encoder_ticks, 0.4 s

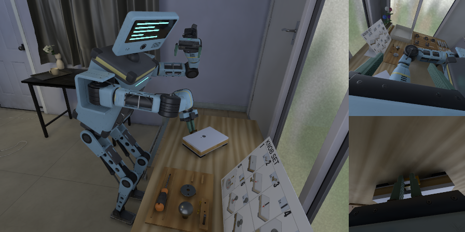R joints 114 -3 -104 91 -112 92 133, 467 44 37, 32 -23 -92, 58 81 0, 15. L joints 109 30 -29 116 -78 76 9, 411 40 491, 14 -92 -38, -99 -16 3, 110. Torso joints 386. Base. Camera 650 -1007 692, -24 85 -47, 96 29 3
3345,2017,864,3087,770,3095,3557,15,3293,2389,1718,3365,1164,2914,2145,110,386,0,0,2048

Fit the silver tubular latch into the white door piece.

3349,2041,864,3077,765,3082,3525,0,3292,2389,1718,3365,1164,2914,2145,110,386,0,0,2048
